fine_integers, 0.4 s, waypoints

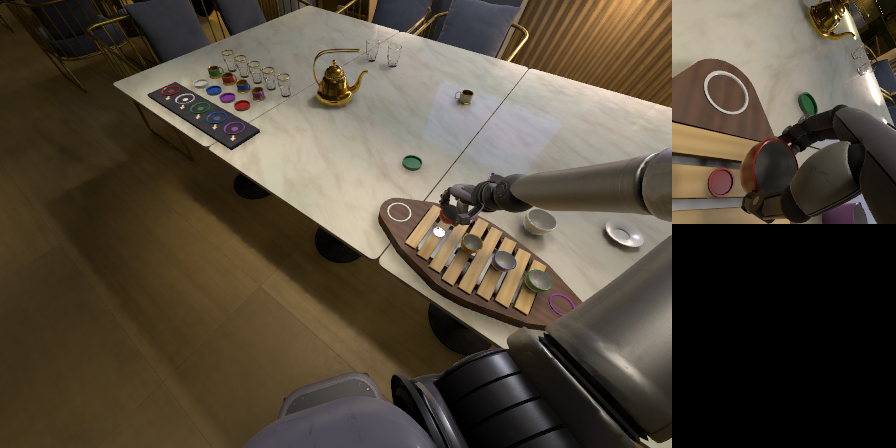R 440 -409 140, 0 -2 -100, 100 1 0, 46, tips 14 8 105, 18 67 105, 3 67 106, -8 34 55. Base. Head -15 55. Camera 119 -21 675, 56 -15 -82, -26 -97 0
44013,-40884,14016,22072,22206,-169,4607,1359,827,10485,1754,6700,10524,317,6687,10571,-809,3393,5521,0,0,0,-2616,9584

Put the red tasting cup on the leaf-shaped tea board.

44185,-40739,8911,21873,21993,-987,3150,1346,1668,10445,1670,6241,10415,337,6435,10519,-790,3409,5519,0,0,0,-2616,9584
